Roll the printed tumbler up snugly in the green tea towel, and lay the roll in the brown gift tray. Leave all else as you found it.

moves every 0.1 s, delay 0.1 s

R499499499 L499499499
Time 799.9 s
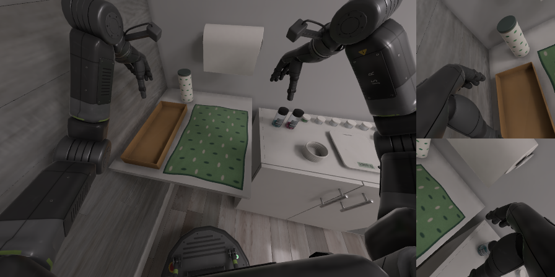C550 R562559355500600500488500599096t515488623i521606624m504606625r487607622l472604602e613560294 L447563362500600500512500401096t515512623i521394624m504394625r487393622l472396602e423575297 E493546

R499495498e503492497 L499495498
R499487498e506478493 L499487498e504490498
R500478497501500500500e508467490 L500478497501500500500e507482497
R500475498e506465490 L500476498e508479496
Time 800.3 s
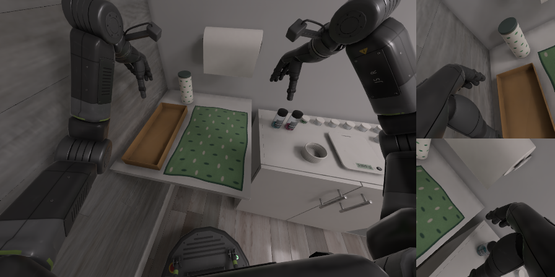C549 R562558356500600500488500599096t515488623i521606624m504606625r487607622l472604602e615557293 L447562363500600500512500401096t515512623i521394624m504394625r487393622l472396602e424575298 E493546

R499479499e504469492 L499480499e508481495
R498486500e502478495 L498488500e508487497
R498496500e501490497 L498497501e506496499
R499500500e501498499 L499501500499500500500
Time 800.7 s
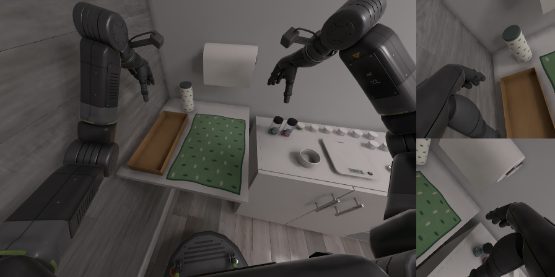C548 R561560359500600500488500599096t515488623i521606624m504606625r487607622l472604602e616555293 L447564366500600500512500401096t515512623i521394624m504394625r487393622l472396602e426577300 E493546

hold
R500497499500500500500
R499497498 L499497498
hold
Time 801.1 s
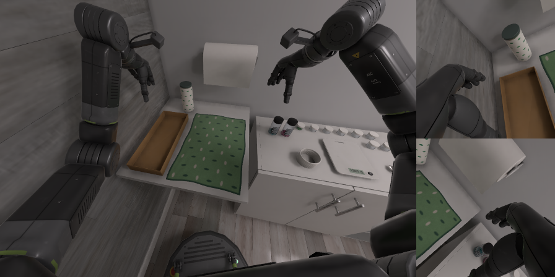C548 R561560359500600500488500599096t515488623i521606624m504606625r487607622l472604602e616554293 L447564366500600500512500401096t515512623i521394624m504394625r487393622l472396602e427577300 E493546

B500495499
R499499499 B499485497
B498474494
B497464492
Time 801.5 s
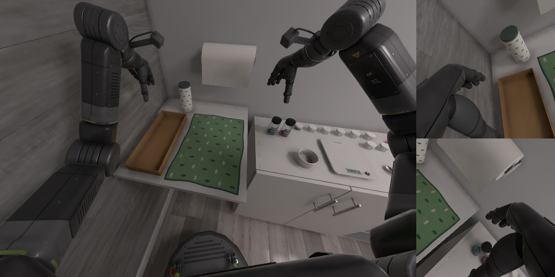C548 R562560359501600500488500599096t515488623i521606624m504606625r487607622l472604602e618554293 L447564366500600500512500401096t515512623i521394624m504394625r487393622l472396602e429576300 E493546

B497454490
B497449489
B496446488
B496447488
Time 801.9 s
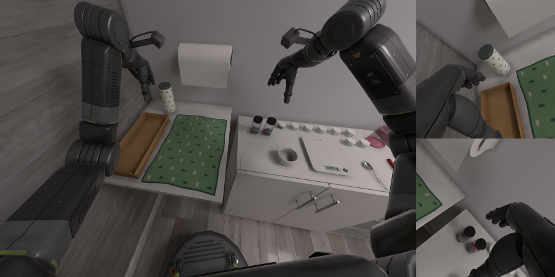C548 R561560359500600500488500599096t515488623i521606624m504606625r487607622l472604602e615554293 L447564366500600500512500401096t515512623i521394624m504394625r487393622l472396602e426576300 E493546

B496449489
B497456490
B497463492
B498474494
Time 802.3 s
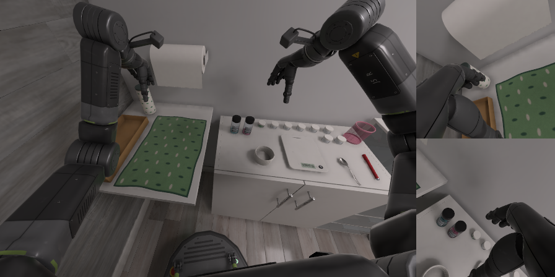C548 R561560359499600500488500599096t515488623i521606624m504606625r487607622l472604602e614554293 L446564366499600500512500401096t515512623i521394624m504394625r487393622l472396602e425577300 E493546

B499486497
hold
hold
hold
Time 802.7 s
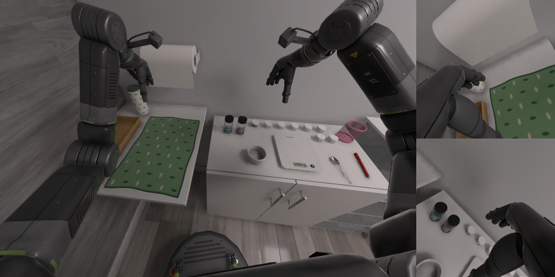C548 R560560359500600500488500599096t515488623i521606624m504606625r487607622l472604602e615554294 L446564366500600500512500401096t515512623i521394624m504394625r487393622l472396602e426577300 E493546

hold
hold
hold
hold
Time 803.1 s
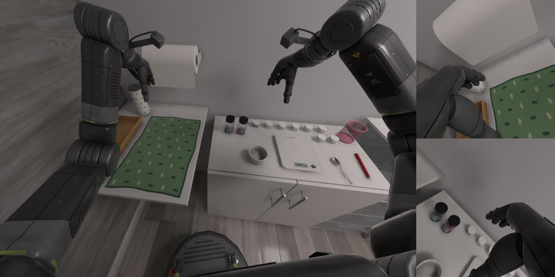C548 R561560359500600500488500599096t515488623i521606624m504606625r487607622l472604602e615554293 L447564366500600500512500401096t515512623i521394624m504394625r487393622l472396602e426576300 E493546

hold
hold
hold
hold
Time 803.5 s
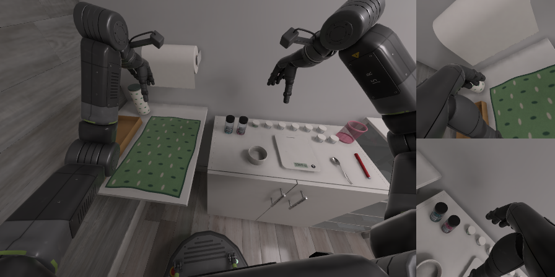C548 R561560359500600500488500599096t515488623i521606624m504606625r487607622l472604602e616554293 L447564366500600500512500401096t515512623i521394624m504394625r487393622l472396602e427576300 E493546

E507499
E530494
E561488
E587484
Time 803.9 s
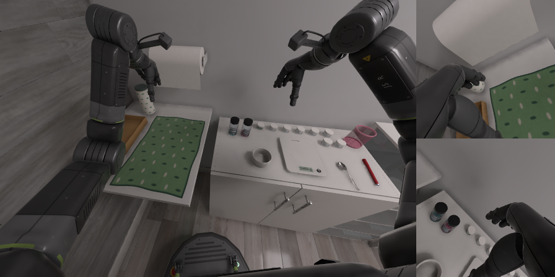C547 R575561352500600500499500600096t515488623i521606624m504606625r487607622l472604602e622555280 L462564371500600500501500400096t515512623i521394624m504394625r487393622l472396602e435577307 E499544

E595482
E581485
E552490
hold
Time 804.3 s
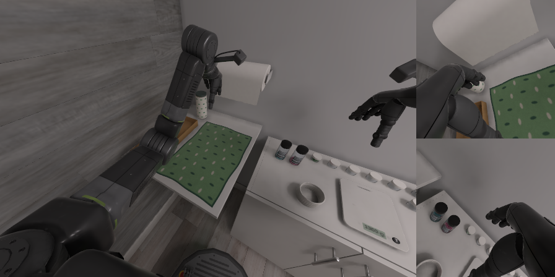C543 R614562317500600500534500594096t515488623i521606624m504606625r487607622l472604602e632556233 L515566375500600500466500406096t515512623i521394624m504394625r487393622l472396602e467578325 E520541

hold
hold
hold
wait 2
R491502498t500503501i500497501m500497500r500497500l500498501 L494502503501497496500e491505501
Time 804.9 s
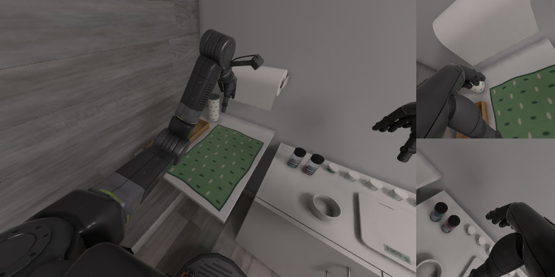C542 R617562313500600500537500593096t515488623i521606624m504606625r487607622l472604602e632556229 L519566374500600500463500407096t515512623i521394624m504394625r487393622l472396602e470579326 E522540

R483506497t500508501i500492501m500491500r500491500l500494503 L490505507502494491500e480510501
R473510497501501499500t500512501i500489501m500488500r500488500l500492504 L485509510502492487500e471515501
R468511497502501499500t500512500i500488500m500488500r500488500 L484511512502491484500e471520497
R465513496502501499500t500511500i500489500m500488500r500488500l501495502 L483512512503490483500
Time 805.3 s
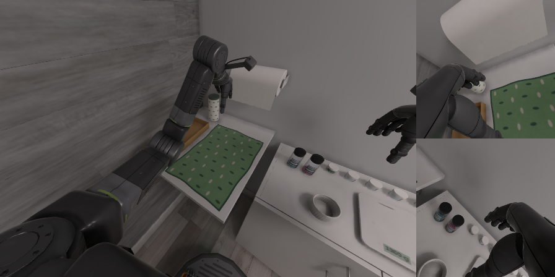C542 R609565312501600501538499593082t515498625i521595626m504596625r488596622l472597606e632558230 L516568377512599503471506404096t515512623i521394624m504394625r487393622l472396602e460584326 E522540

R465514495t500512500i500489500m500488500r500488500l501493503 L484511512503490483500
R464515494501501499500t500513500i500489500m500488500r500488500l500488503 L484512512503490483500
R464515495502501499500t500512500i500489500m500488500r500488500l500485502 L484513513503489483500
R464514495t500502500i500499500m500499500r500495500l500490500 L484513513503489483500
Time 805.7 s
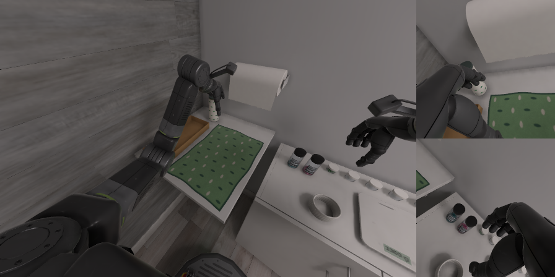C542 R596572311502600503539496592052t515513624i521580626m504580625r488580622l472586610e631560234 L511574383535593510487515402096t515512623i521394624m504394625r487393622l472396602e454596321 E522540

R464514495502501500500t501513498i500493499m500497499r500496500l500493499 L484513512503489483500
R464514495t500501500i500496500m500496500r500498500l500500499 L484512512503489483500
R464514495501501499500t500502500m500495500l500498500e493497519 L485513512503490483500
R464514495501501499500t500509498i500494499m500497499e493493520 L485513512503490483500
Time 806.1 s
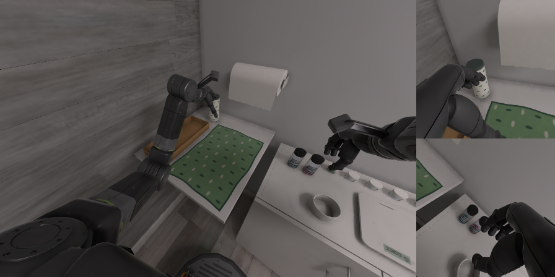C542 R582578309502600506540494591038t515521624i521574625m504575625r488575622l472578609e628562241 L506579389554582520507520402096t515512623i521394624m504394625r487393622l472396602e451606313 E522540

R465514495502501499500t499500500i500499500m500499500e492488520 L485513512503489483500
R465514495i500501500e491487521 L485513511503489483500
R465513495502500499500e488481523 L486513511503489483500
R464514495502501499500e485480526 L486514512503490483500e500518479
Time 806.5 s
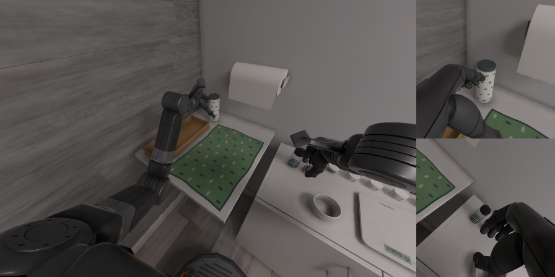C542 R568584307504600508541491591036t515521624i521573625m504573625r488574622l473576609e624556250 L501583394568566532526520405096t515512623i521394624m504394625r487393622l472396602e452615305 E522540

R464515495t501499500e482479528 L486514512503490483500e493515481
R465514495501501500500e478479529 L486513512504489483500e492513483
R465514495502501499500e475478530 L486513512503489483500e492512484
R465514495e470477531 L487514511503489483500e496511485
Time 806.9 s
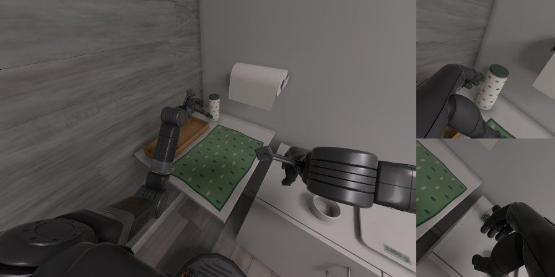C542 R553590306505599510542489590038t515520624i521573625m504573625r488574622l473576609e616548262 L496589400576547545544515411096t515512623i521394624m504394625r487393622l472396602e449621298 E522540

R465514495e466477531 L487513511503489484500e496509487
R465514495501501500500e462477529 L489514512503490484500e497507489
R465514494502501500500e458477529 L490514516504490483500e499505492
R465514494502501499500e455482527 L494517525505491483500e502500500
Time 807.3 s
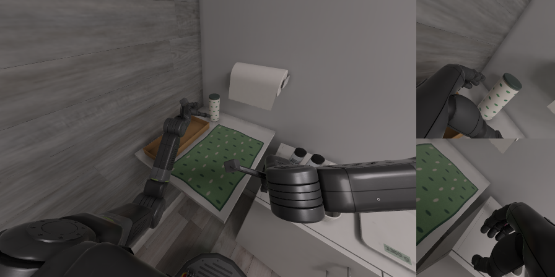C542 R539597304506599512543486589038t515520624i521573625m504573625r488574622l473576609e601538274 L491594406577527558558507419096t515512623i521394624m504394625r487393622l472396602e448624293 E522540

R466514494502501499500e454486524 L500520535506493484500e511494510
R468513496e455489520 L508521543506496487500e522487519
R471512496501500500500e461496517 L513520545506498491500e528480526
R478509496501500500500e469500512 L513515539505499494500e524478526
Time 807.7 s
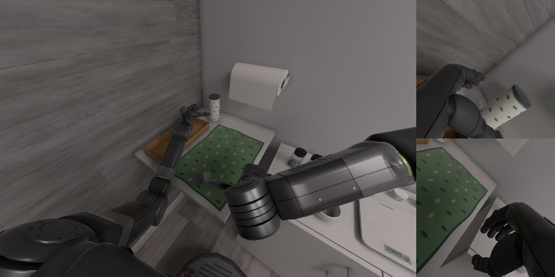C542 R526602303508599514544484588038t515520624i521573625m504573625r488574622l473576609e583534283 L492602421576506565565500424096t515512623i521394624m504394625r487393622l472396602e454619300 E522540

R486506496501500500500e478500507 L510510527503499496500
R493502497e489497503 L506504514502499498500
hold
R500499498
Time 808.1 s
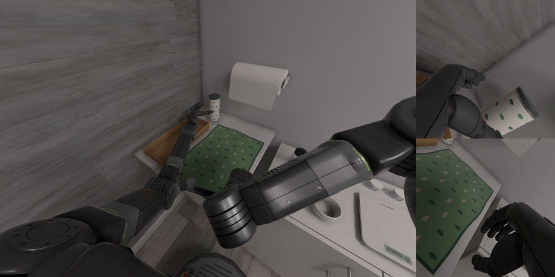C542 R520605302508598515544483588038t515520624i521573625m504573625r488574622l473576609e577533284 L495606431575499566566500425096t515512623i521394624m504394625r487393622l472396602e459614305 E522540

hold
hold
hold
L500498499
R501498498 L500497498
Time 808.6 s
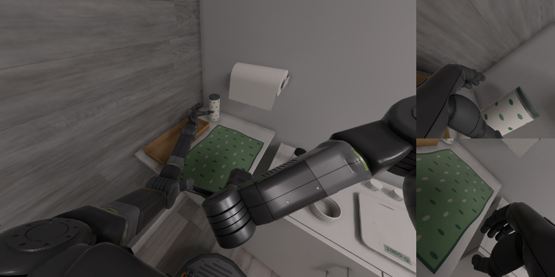C542 R520605302508599515544483588038t515520624i521573625m504573625r488574622l473576609e577534284 L495606432575500566566500425096t515512623i521394624m504394625r487393622l472396602e459614305 E522540

L501496498
L501497498
hold
R501499499
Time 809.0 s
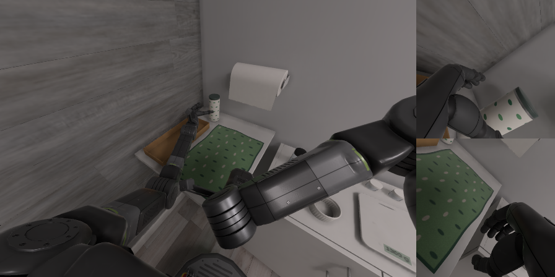C542 R520605302508599515544483588038t515520624i521573625m504573625r488574622l473576609e577534284 L495605431575500566566500425096t515512623i521394624m504394625r487393622l472396602e459614305 E522540

hold
L505499502
L513499509
L520498515
L524498517
L523499516
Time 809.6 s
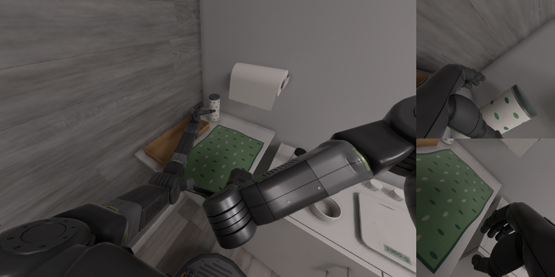C542 R520605302508598515544483588038t515520624i521573625m504573625r488574622l473576609e577534284 L500605436575500566566500425096t515512623i521394624m504394625r487393622l472396602e466607311 E522540

L521499514
L516498510
L509498504
hold
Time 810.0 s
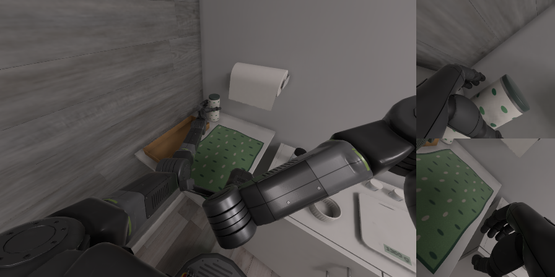C542 R520605302508599515544483588038t515520624i521573625m504573625r488574622l473576609e577534284 L507605441575500566566500425096t515512623i521394624m504394625r487393622l472396602e472597316 E522540

hold
hold
L501498498500501500500
hold
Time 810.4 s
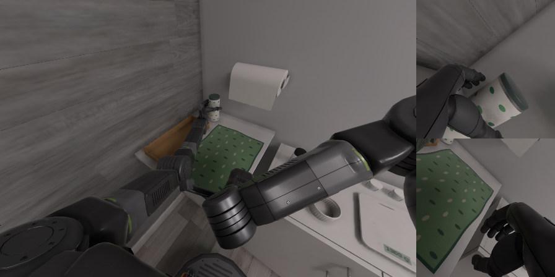C542 R520605302508599515544483588038t515520624i521573625m504573625r488574622l473576609e577534284 L508605441575500566566500425096t515512623i521394624m504394625r487393622l472396602e472597316 E522540

L500498499t500495501i500505501m500506500r500506500l500504502
Lt500489501i500511501m500511500r500511500l500508504
Lt500489501i500512501m500512500r500512500l500507504
Lt500488500i500512500m500512500r500512500l500505502
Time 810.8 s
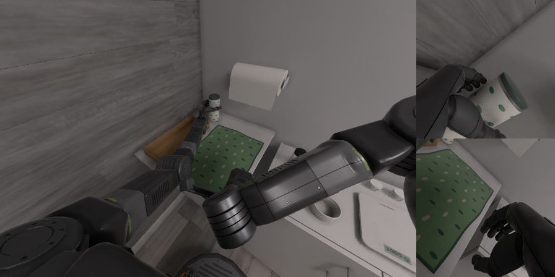C542 R520605302508599515544483588038t515520624i521573625m504573625r488574622l473576609e577534284 L508605442576500565565500424082t515502624i521405626m504404625r488404622l472402606e471597316 E522540

Lt500488500i500511500m500512500r500512500l501506503
Lt500488500i500511500m500512500r500512500l501508503
Lt500496500i500501500m500501500r500506500l500510502
Lt500488500i500504500m500501500r500501500
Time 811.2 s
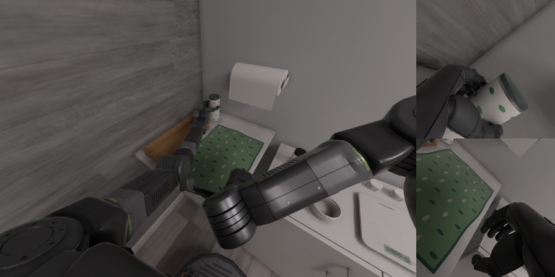C542 R520605302508599515544483588038t515520624i521573625m504573625r488574622l473576609e577534284 L508605442576500565565500424063t515493624i521415626m504415625r487416622l473412609e471597316 E522540

Lt501476497i500509499m500503499r500502500
Lt501470496i500513499m500506499r500503500
Lt501472496i500514499m500507499
Lt501471495i499518499m500511499l500503500
hold
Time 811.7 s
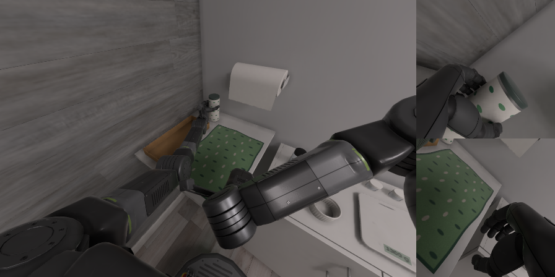C542 R520605302508599515544483588038t515520624i521573625m504573625r488574622l473576609e577534284 L508605442576500565565500424060t516490625i521415626m504415625r487414622l472417609e471597317 E522540

hold
L499484498i500517498m500509498r501505500l500502500
L498469496
L498456489500501502500
L499456480500502505500
